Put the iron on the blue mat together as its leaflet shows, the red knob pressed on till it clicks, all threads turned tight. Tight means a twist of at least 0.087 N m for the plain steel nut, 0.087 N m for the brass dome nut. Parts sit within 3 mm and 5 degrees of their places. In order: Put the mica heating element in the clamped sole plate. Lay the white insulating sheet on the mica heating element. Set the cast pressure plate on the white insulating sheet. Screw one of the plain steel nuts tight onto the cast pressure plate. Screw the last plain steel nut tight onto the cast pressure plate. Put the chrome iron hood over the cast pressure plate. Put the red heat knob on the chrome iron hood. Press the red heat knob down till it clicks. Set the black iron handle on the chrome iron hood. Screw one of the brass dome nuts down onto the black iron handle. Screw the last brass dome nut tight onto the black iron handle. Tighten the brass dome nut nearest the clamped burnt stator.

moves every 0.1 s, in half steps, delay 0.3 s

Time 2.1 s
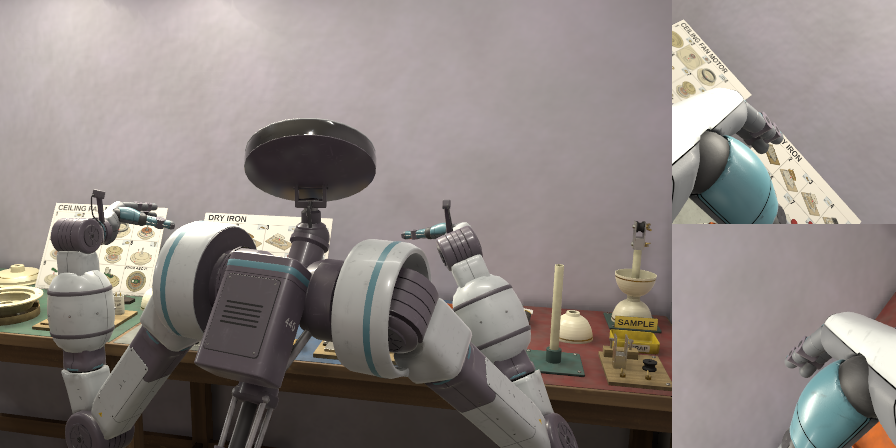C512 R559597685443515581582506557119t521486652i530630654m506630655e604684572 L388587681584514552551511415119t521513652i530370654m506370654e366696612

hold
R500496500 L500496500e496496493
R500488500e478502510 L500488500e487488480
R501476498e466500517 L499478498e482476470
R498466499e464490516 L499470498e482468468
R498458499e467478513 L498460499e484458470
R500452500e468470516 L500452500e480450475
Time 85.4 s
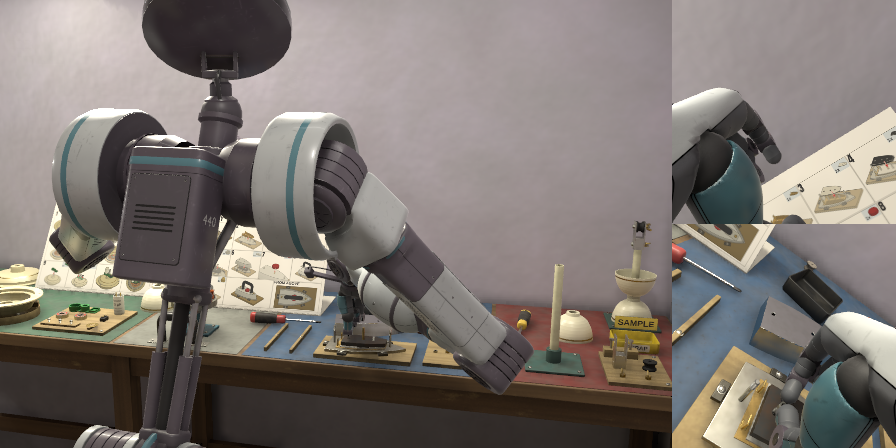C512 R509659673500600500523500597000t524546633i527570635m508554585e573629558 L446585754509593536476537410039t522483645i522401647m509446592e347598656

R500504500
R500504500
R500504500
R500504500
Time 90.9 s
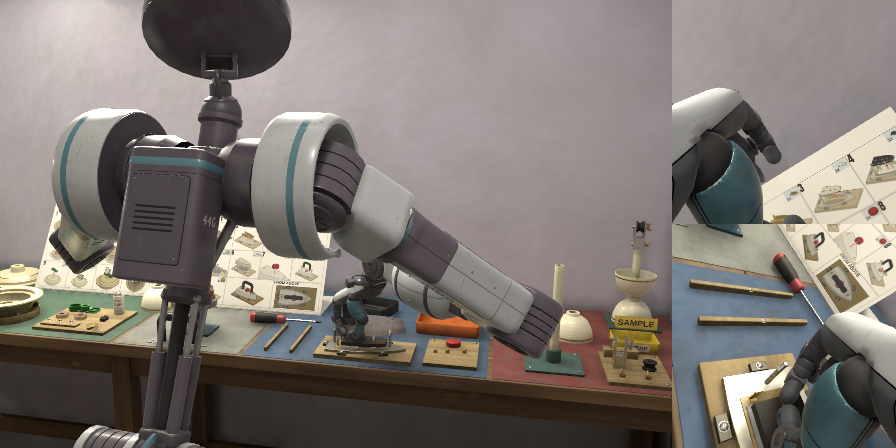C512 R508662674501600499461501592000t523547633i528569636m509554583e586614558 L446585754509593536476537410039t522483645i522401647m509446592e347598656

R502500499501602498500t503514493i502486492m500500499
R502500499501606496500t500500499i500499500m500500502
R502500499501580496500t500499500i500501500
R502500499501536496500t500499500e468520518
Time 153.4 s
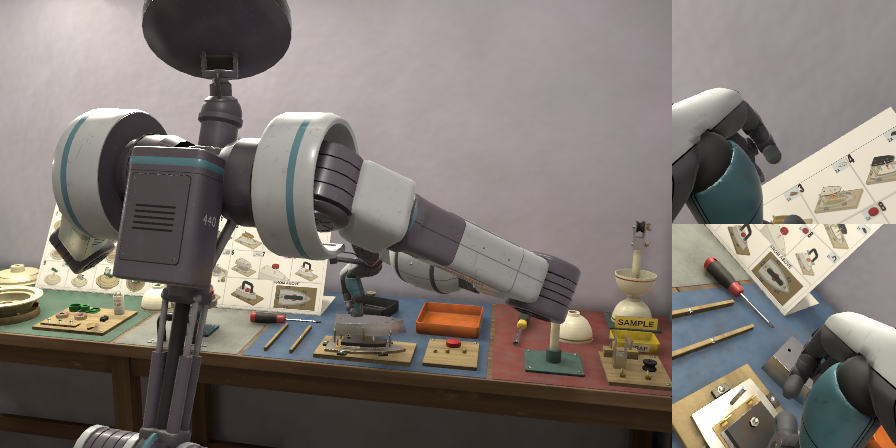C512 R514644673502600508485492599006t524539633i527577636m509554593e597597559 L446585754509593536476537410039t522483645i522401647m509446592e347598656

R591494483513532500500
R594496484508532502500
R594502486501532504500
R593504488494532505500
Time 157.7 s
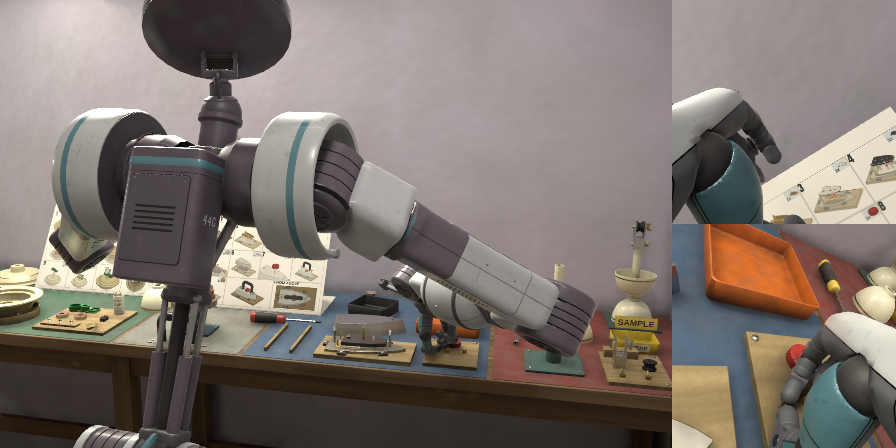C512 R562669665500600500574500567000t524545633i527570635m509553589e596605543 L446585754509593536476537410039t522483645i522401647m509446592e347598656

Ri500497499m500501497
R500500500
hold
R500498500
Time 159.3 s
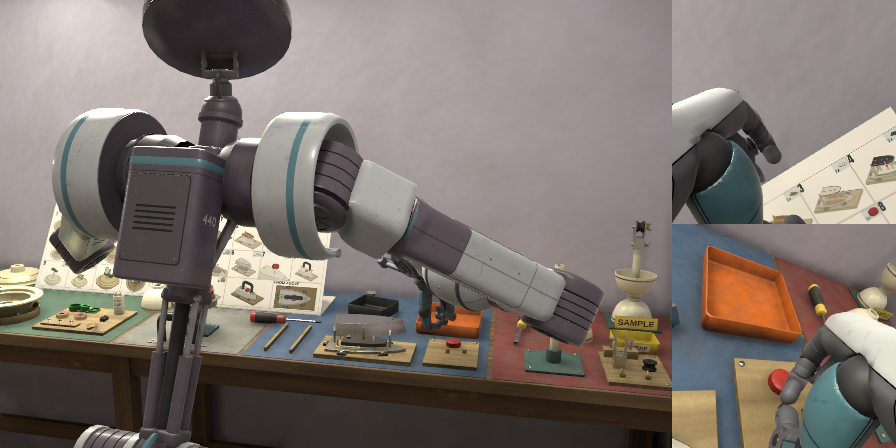C512 R560650665502600504569496572000t524545633i527570635m509555584e600599543 L446585754509593536476537410039t522483645i522401647m509446592e347598656

R413498512502464499500e489512524
R413502512498464501500e487512531
R417512511493466502500e485512535
R426518511491470502500e483510537
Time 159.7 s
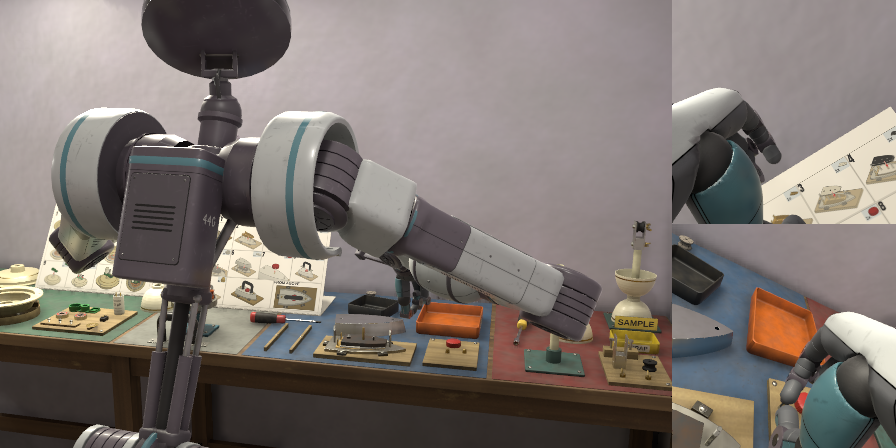C512 R540645668503600508547491588000t524545633i527570635m509555584e598599547 L446586754509593536476537410039t522483645i522401647m509446592e347598656

R446532507491476503500
R467540505493482504500
R485546502493488502500
R496538501496494501500
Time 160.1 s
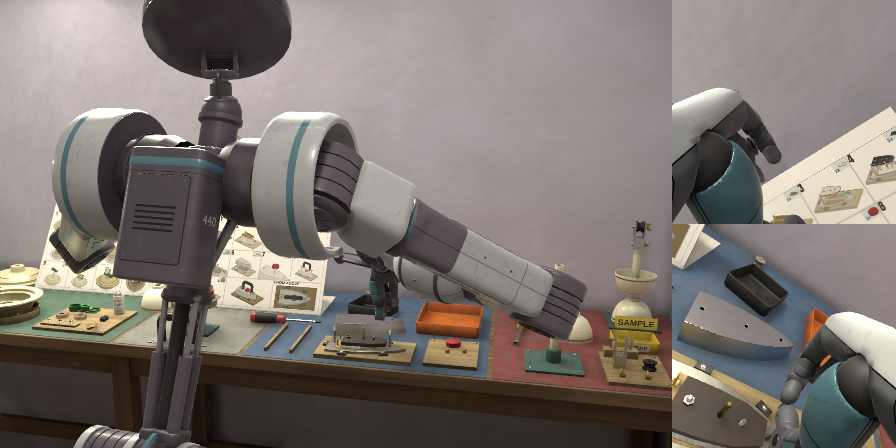C512 R526650670501600502528497596000t524545633i527570635m509555584e595602555 L446585754509593536476537410039t522483645i522401647m509446592e347598656

R498522499
R498508499
hold
hold
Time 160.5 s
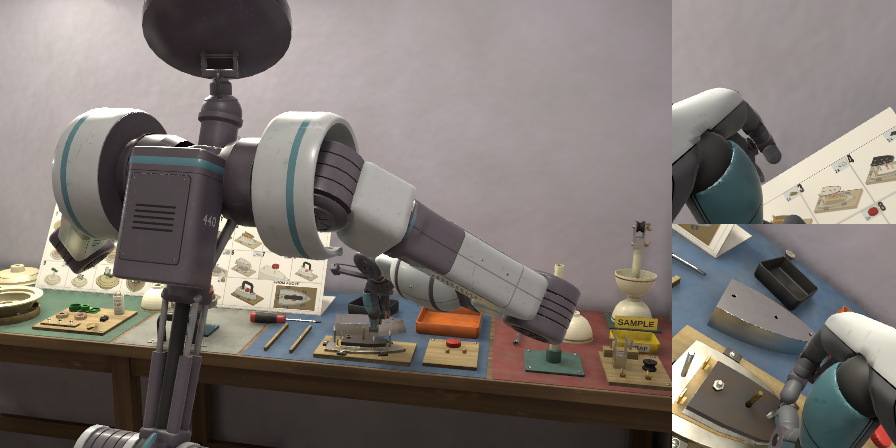C512 R524657670501600499524500597000t524545633i527570635m509555584e593605555 L446585754509593536476537410039t522483645i522401647m509446592e347598656

hold
R502504501
R500506500
R500508500
R500508500
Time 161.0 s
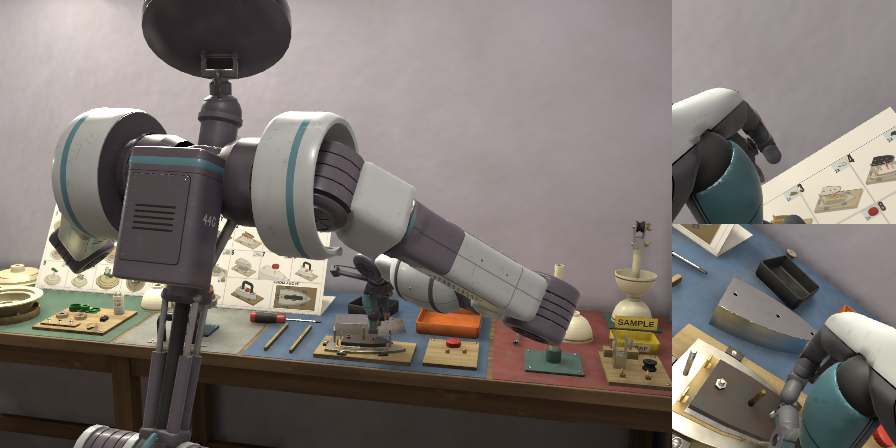C512 R524657670501600500524500597000t524545633i527570635m509555584e593605555 L446585754509593536476537410039t522483645i522401647m509446592e347598656

R500508500499498502500
R499508502
R500506500
R498506499
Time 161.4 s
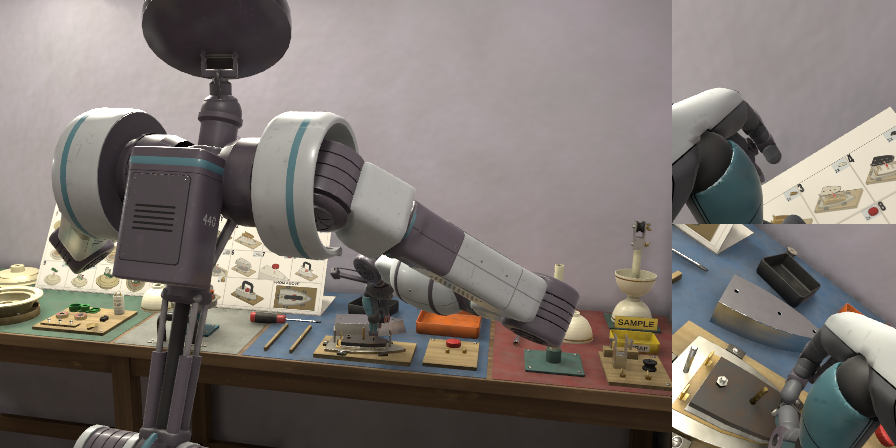C512 R524659670500600499523500597000t524545633i527570635m509555584e593605555 L446585754509593536476537410039t522483645i522401647m509446592e347598656

R500504500
R500504500
R500504500
R500506500
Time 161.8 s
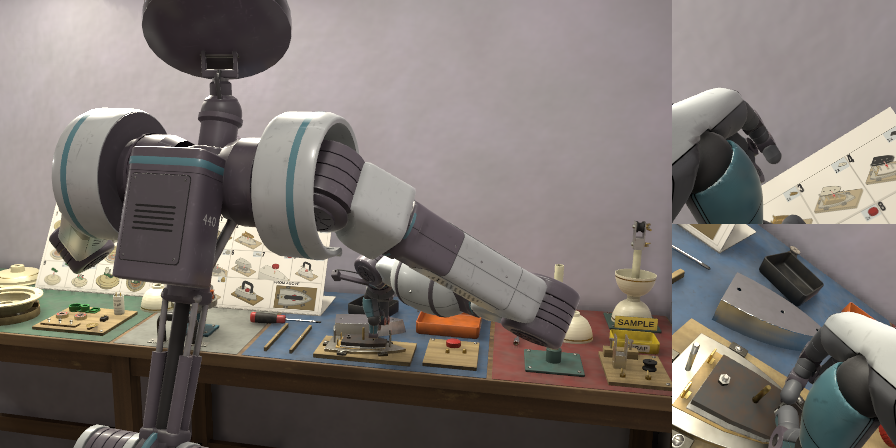C512 R524660670500600499523501597000t524545633i527570635m509555584e593606554 L446585754509593536476537410039t522483645i522401647m509446592e347598656

hold
R500504500
R500504500t500502500
R500504500m500500501
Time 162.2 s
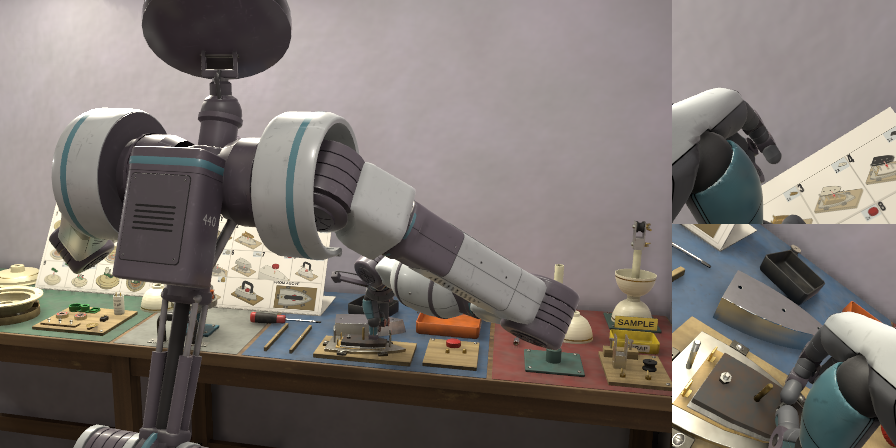C512 R524661670500600499523501597000t524545633i527570635m509555584e593606554 L446585754509593536476537410039t522483645i522401647m509446592e347598656

R500500500
hold
hold
hold
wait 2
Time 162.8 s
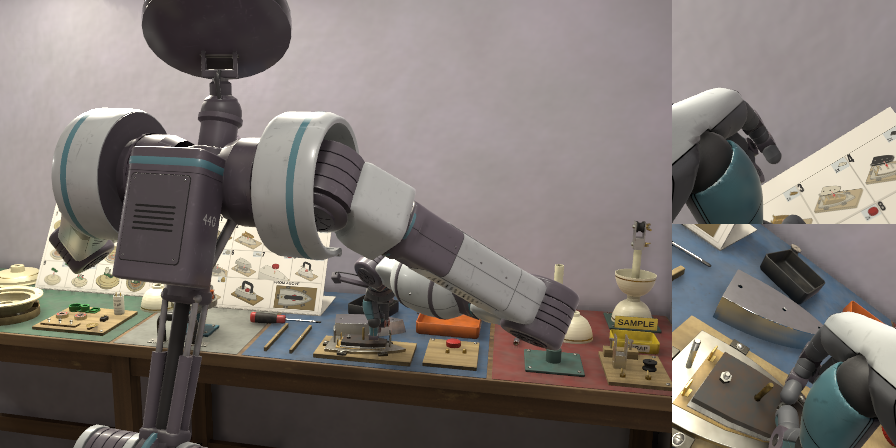C512 R524661670500600499523501597000t524545634i527570635m509555585e593606554 L446585754509593536476537410039t522483645i522401647m509446592e347598656

R498502499t500501499i500498499
R497504497502496501500t500501500i500499500
Rt500499500i500501500
R498502499500490500500
R500502500500466500500t500498500i500501499
R499502502500442500500t500498500i500501500
R502502501500430500500t500496500i499504500
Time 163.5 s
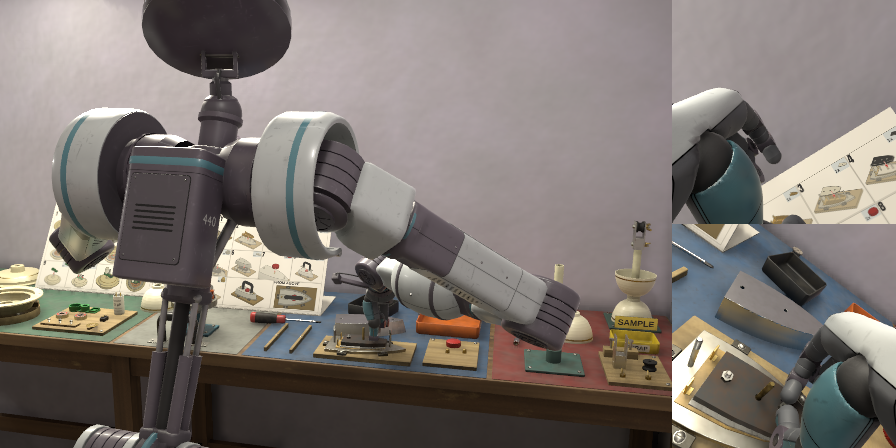C512 R524662670500600500519500598000t524545633i527571636m509555585e593606553 L446585754509593536476537410039t522483645i522401647m509446592e347598656

R501500502499428502500i499504500
R501500502499428502500i499504500e523444513
R499498504499432504500t500503500i500499500m499500508
R501496504499456504500t500507500i500495500
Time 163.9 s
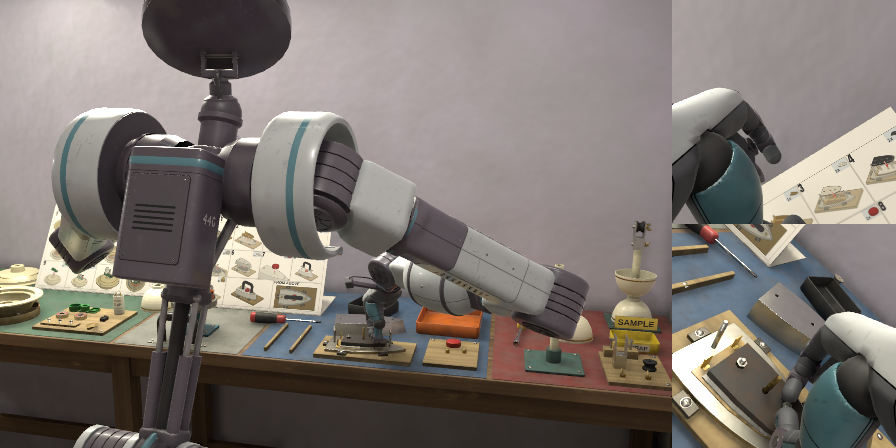C512 R524662670501600500471500596003t524542634i527574635m509555585e598597552 L446585754509593536476537410039t522483645i522401647m509446592e347598656

R501498502499482502500t500506500i501495500m500500507
Rt500505500i501495500
R500500500499504502500t500499499i500495500
R501502498500528500500t501502498i501497498m500500499e491534481
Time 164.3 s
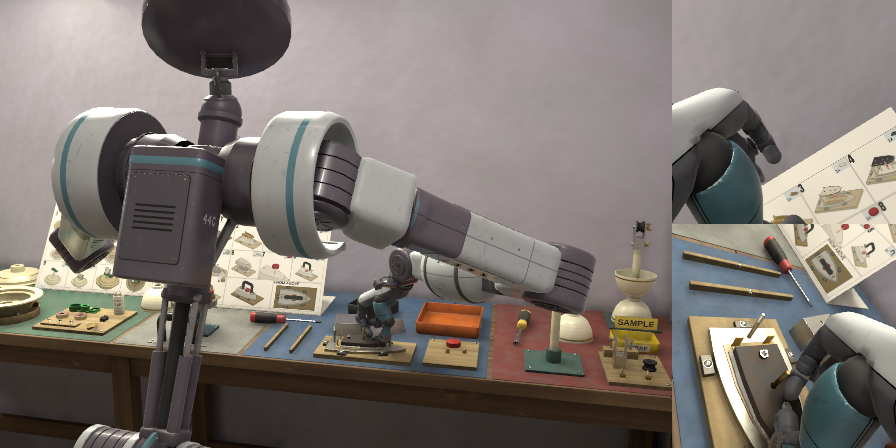C512 R524662671501600500442500581000t524545634i527573636m508554592e601590556 L446586754509593536476537410039t522483645i522401647m509446592e347598656

R501502498500556500500t501504497i501496497m500500498
R501504496500570500500t501505498m500500497
R501500496501578498500i501495498
R501500496501584498500t501505499i501494498m500500498
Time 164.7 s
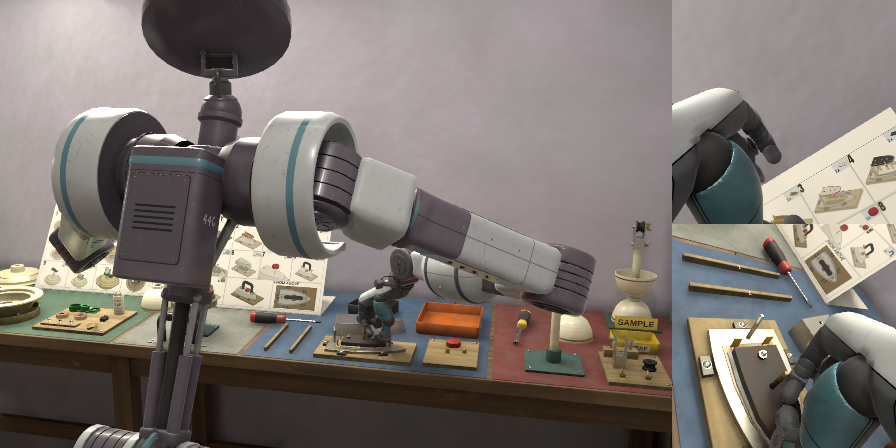C512 R524662671500600499459501591000t524546633i527571636m509555592e599596552 L446586754509593535476537410039t522483645i522401647m509446592e347598656

R499500498502592499500i501493497m500500498
R499502498501602496500
R499502498501588496500t501506497i501492496e437566542
R498500499501548496500
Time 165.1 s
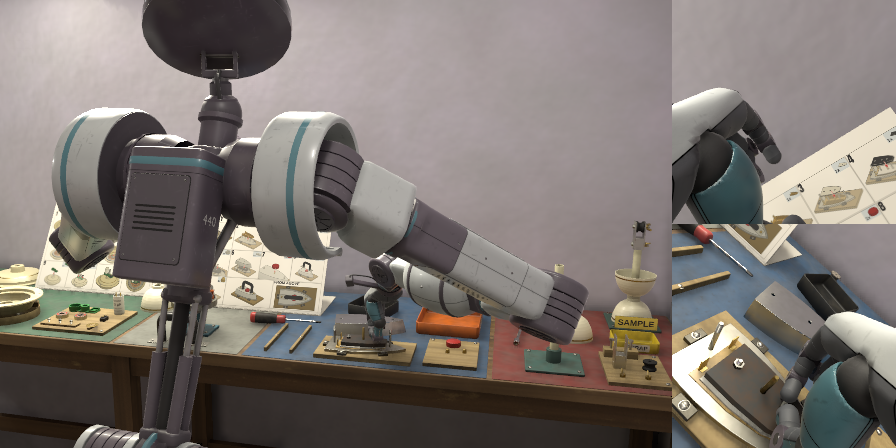C512 R524662670499600500520501598000t524546633i528571636m509555589e592608552 L446585754509593536476537410039t522483645i522401647m509446592e347598656

R498500499
Rt501508496i502491495m500500499
hold
Rt501505498i501495497
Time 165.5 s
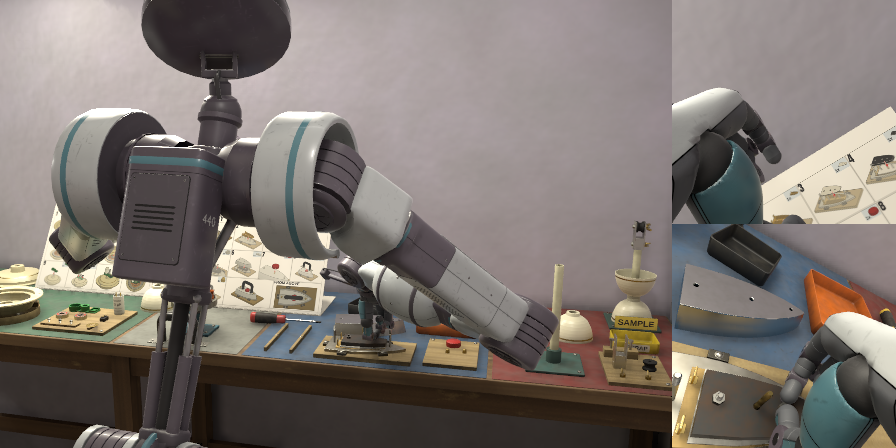C512 R524662670499600501557500582000t524546633i527570636m509555589e584617557 L446585754509593536476537410039t522483645i522401647m509446592e347598656

R498502501498496499500t500501500i500499500m500500501
R498502501498476499500t500499500i500501500m500500501
R499504502500436500500i499501500
R501502502499408502500t500498500i499501500e562432460
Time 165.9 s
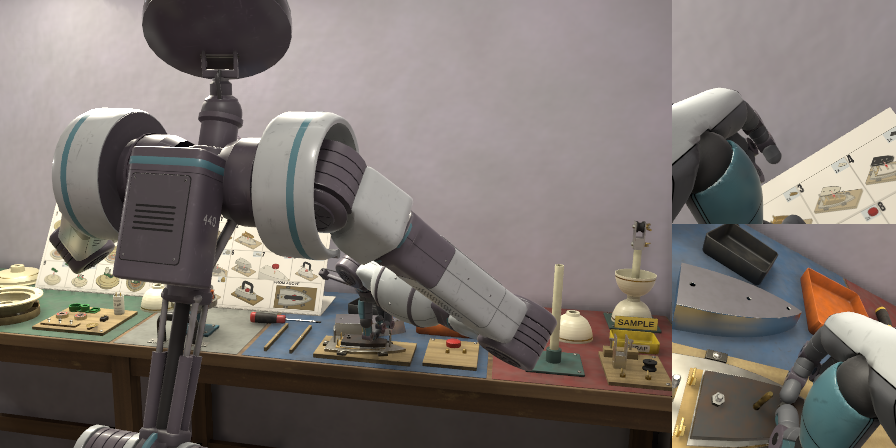C512 R524662669500600500556500583000t524546633i528570636m509555588e584617558 L446585754509593536476537410039t522483645i522401647m509446592e347598656

R503500503499404502500t500498500i500501500
R503500503501410504500t500505498i501494497m500500504
R501502502501418504500t500507497i501492496m500500502
R501498502501426504500m499500500
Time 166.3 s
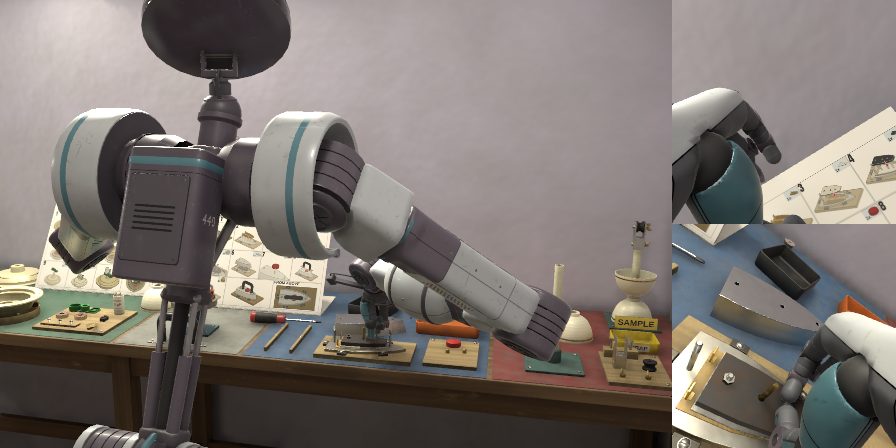C512 R524662670502600499502501600000t524544633i527572636m509555589e594605552 L446585754509593536476537410039t522483645i522401647m509446592e347598656

R501498502499434504500i501495498m500500497
R501498504499456504500t501504499i501496498e511468520
hold
R502500501499522502500e490528485
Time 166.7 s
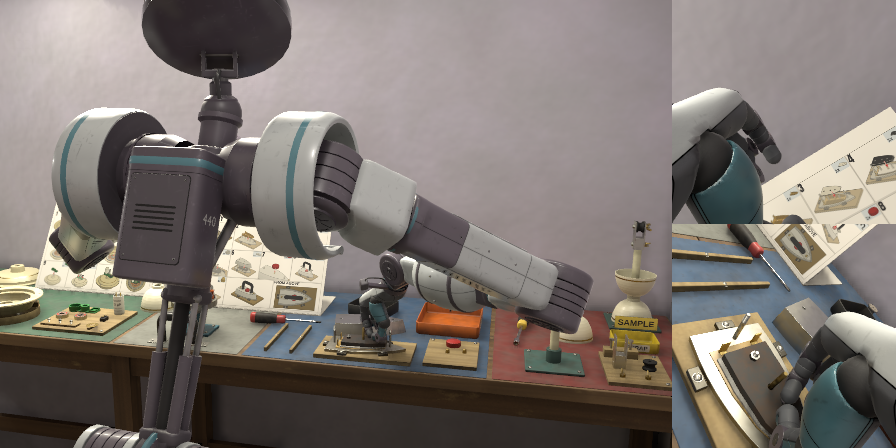C512 R523662670502600500453501588000t524546633i527570635m508555590e599595553 L446585754509593536476537410039t522483645i522401647m509446592e347598656

R502500501500554500500
R501500498500570500500
R501500498502580499500t500503499i500497498
R501500498502586499500
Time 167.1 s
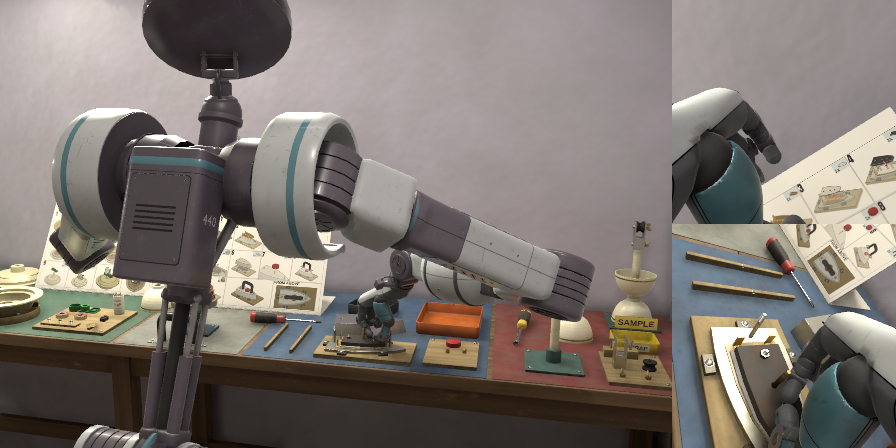C512 R524662670500600499458501591000t525546633i527570636m509554588e598598552 L446585754509593536476537410039t522483645i522401647m509446592e347598656

R501500498501592498500t500501499i500498499
R501500498501602496500t501500500i500499500
R501498498501588496500t500499500i501500500
R499500498501546496500t500499500i500501500
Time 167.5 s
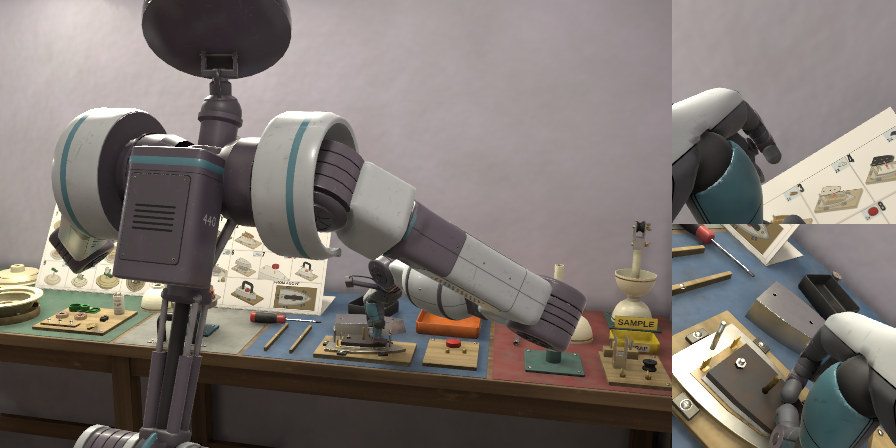C512 R524662670499600499519501598000t524546633i527571636m509554588e590611551 L446585754509593536476537410039t522483645i522401647m509446592e347598656

R500502500499490496500t500499500i500501500e508490502
R501502502499436498500t500498500i500502500
R503500503500408500500t500496500i500504500
R501500502499404502500e562424473
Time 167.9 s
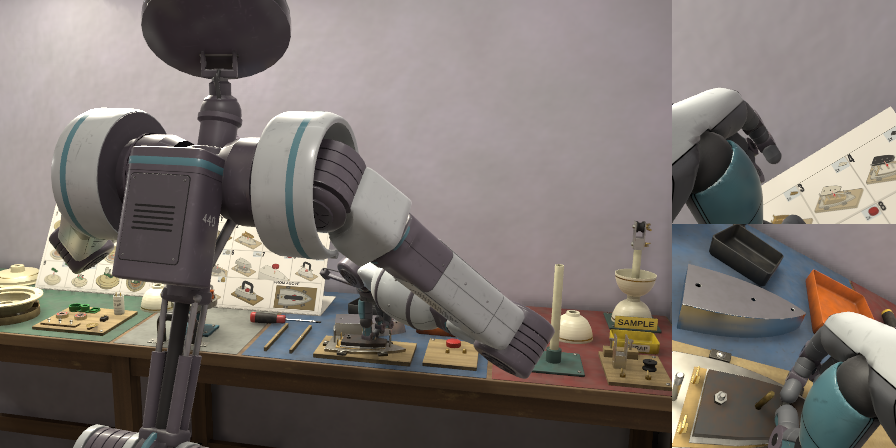C512 R524662670500600500551500586000t525545633i527572636m509554588e583619555 L446586754509593536476537410039t522483645i522401647m509446592e347598656

R501500502499410502500t500502500i500497499m500500505
R501498504501418504500t499506500i500494499
R501498502501424504500
R501498502499432504500t499500500i500499500
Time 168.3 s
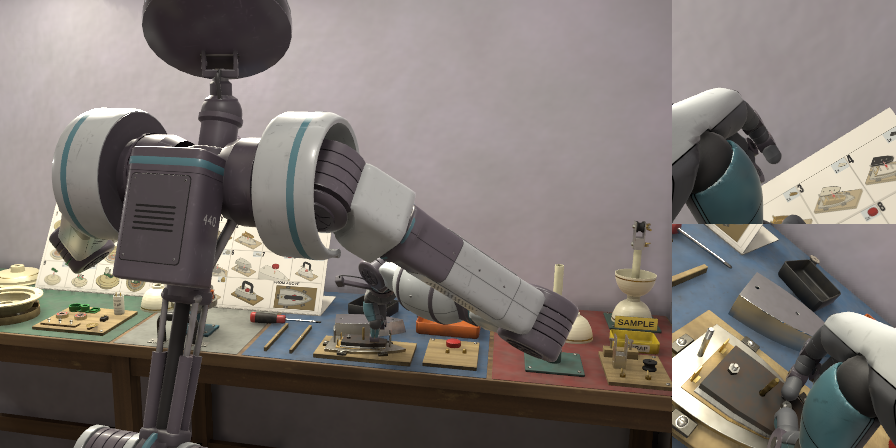C512 R524662670502600499493501600003t525542633i527575636m509554588e595604551 L446585754509593536476537410039t522483645i522401647m509446592e347598656

R501498502499456504500t501506497i501494497m500500498
R501500502499486504500t501503497i501496497m500500497
R500502500499526502500t501503499i501496498m500500497e489532482
R501500498500560500500m500500498
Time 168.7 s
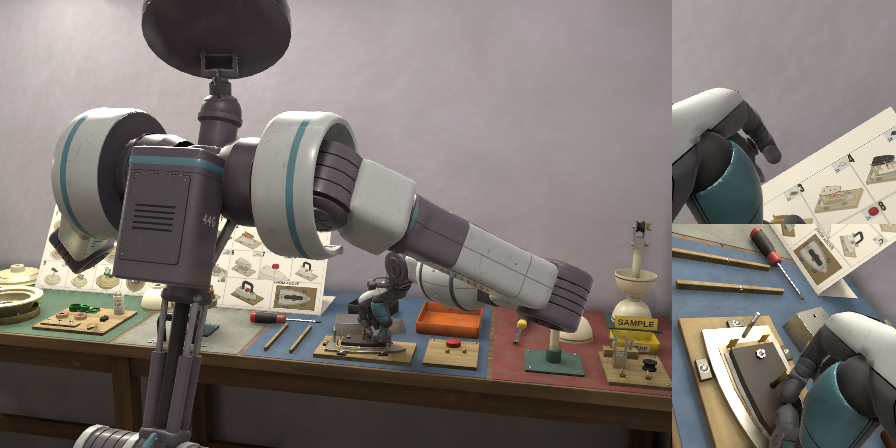C512 R524662671502600500444501583000t524545633i527571636m509554593e599596554 L446585754509593536476537410039t522483645i522401647m509446592e347598656

R499502496500576500500t501504499i501496498m500500498
R499502496502584499500i501495498
R499502498502590499500t501504498
R497502497501596498500t500502499i500498499
